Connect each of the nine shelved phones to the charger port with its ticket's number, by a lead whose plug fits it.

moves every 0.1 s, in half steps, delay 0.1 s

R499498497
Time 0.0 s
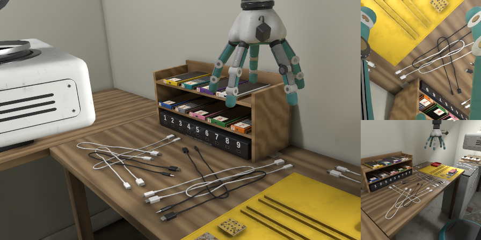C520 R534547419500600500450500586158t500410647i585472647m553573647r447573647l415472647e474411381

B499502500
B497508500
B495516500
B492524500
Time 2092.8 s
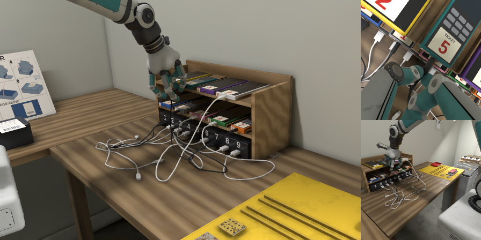C520 R493570519535589528543511410028t500492645i480507593m503508646r471539646l454485647e403479434

R509500505t500499503m506495501
Rt500498504m509493501
R506500501m510490500
R504500497m511488498
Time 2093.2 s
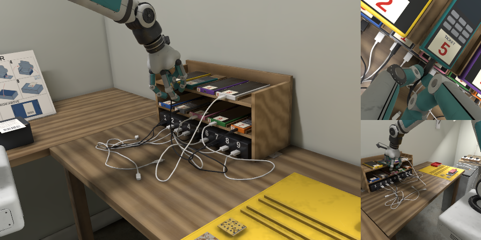C520 R493570519535589528543511410029t500491648i480507593m503509647r471539646l454485647e403479434

R497498496t500504497m512488498
R497498498500502500500
R498498499
hold
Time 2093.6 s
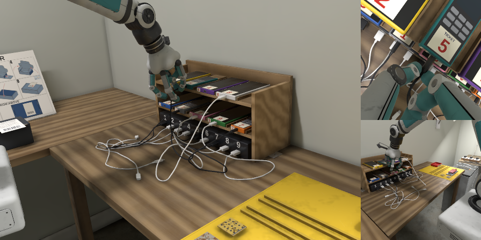C520 R492570518535589528542511410029t500489649i480507593m506505647r471539646l454485647e402479434

R502496501501500498500
hold
hold
R503496504504500500500
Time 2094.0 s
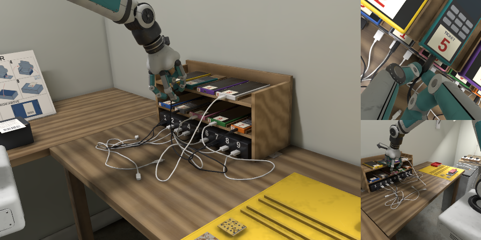C520 R492570518536589527542511410029t500489649i480507593m507504647r471539646l454485647e402479434

R504496505
R507496504503500502500
R507496504505500503500
R509496505505500503500t500504497m498503500
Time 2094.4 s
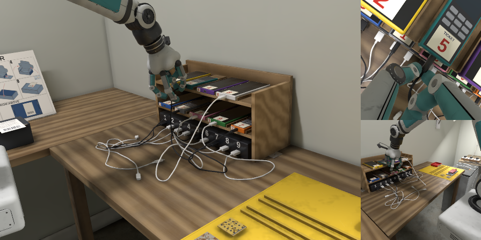C520 R493570518535589529541513410029t500489649i480507593m506505647r471539646l454485647e403479434

Rt500507494m497504499
R507496504504500500500t500509492m497505499
Rt500509493m499501498
R501496498t500506496m502496498
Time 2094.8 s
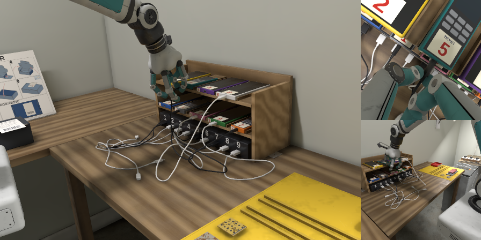C520 R493570519533589531541516410028t500494644i480507593m502511647r471539646l454485647e403479434

R497498494498500499500t500503501m505492499
R494496490496500495500
R494496490492500493500
Rt500495503m499496500
